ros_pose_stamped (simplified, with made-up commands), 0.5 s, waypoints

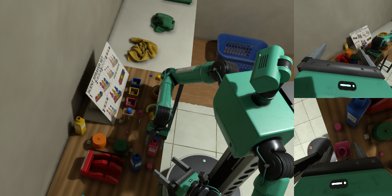R 431 -113 100, 20 31 -93, 85 -53 1, 70. L 497 153 444, 52 -85 -13, -82 -44 -38, 110. Camera 766 530 1426, -23 -57 -79, -96 25 9
right_pose: {position: {x: 0.4310, y: -0.1126, z: 0.0999}, orientation: {x: -0.859, y: -0.476, z: -0.166, w: 0.088}}
right_gripper: {position: 0.0700}
left_pose: {position: {x: 0.4967, y: 0.1535, z: 0.4436}, orientation: {x: 0.573, y: -0.488, z: 0.626, w: 0.205}}
left_gripper: {position: 0.1100}

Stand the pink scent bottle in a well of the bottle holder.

right_pose: {position: {x: 0.4342, y: -0.1085, z: 0.0862}, orientation: {x: -0.860, y: -0.475, z: -0.166, w: 0.088}}
left_pose: {position: {x: 0.4969, y: 0.1534, z: 0.4435}, orientation: {x: 0.573, y: -0.488, z: 0.626, w: 0.205}}
